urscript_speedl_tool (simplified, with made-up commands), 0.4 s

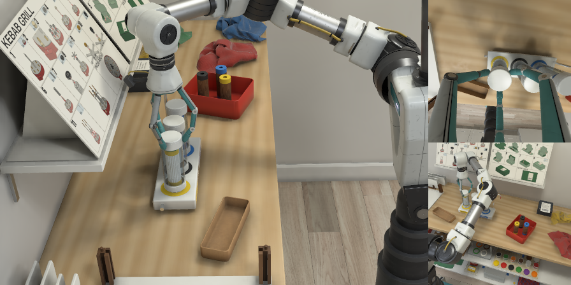R -151 854 1341, 0 100 0, 44 0 90, 52, tips 0 -32 199, 28 16 199, -28 17 199. Base. Camera 1042, -3 54 84, 100 5 0

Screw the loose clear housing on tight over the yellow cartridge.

speedl(in_tool([0.001, 0.000, 0.003, 0.01, 0.00, 1.97]), a=5)
rq_move(201)
set_thumb([0.000, 0.000, 0.000])
set_index([0.000, 0.000, 0.000])
set_middle([0.000, 0.000, 0.000])
set_base([0.000, 0.000, 0.000])
